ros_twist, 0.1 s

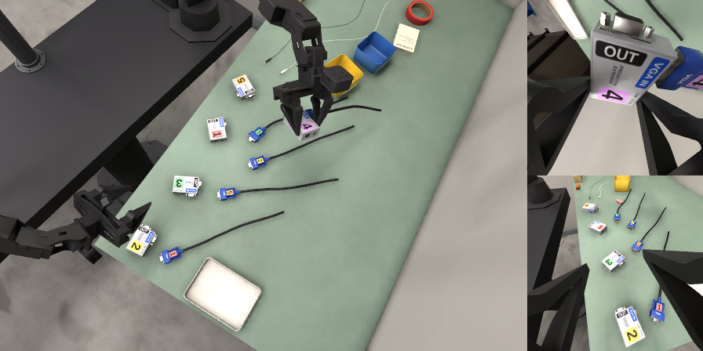R 414 -110 200, 9 84 -54, 98 1 19, 66. L 620 237 295, 52 -45 -72, 39 88 -27, 49. Camera 732 -132 992, -16 30 -94, 78 63 7

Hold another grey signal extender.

right_twist: {linear: {x: 0.044, y: -0.101, z: -0.116}, angular: {x: -0.25, y: 0.09, z: 0.20}}
right_gripper: {position: 0.066}
left_twist: {linear: {x: 0.132, y: 0.162, z: -0.183}, angular: {x: 0.61, y: 0.15, z: 0.00}}
left_gripper: {position: 0.039}
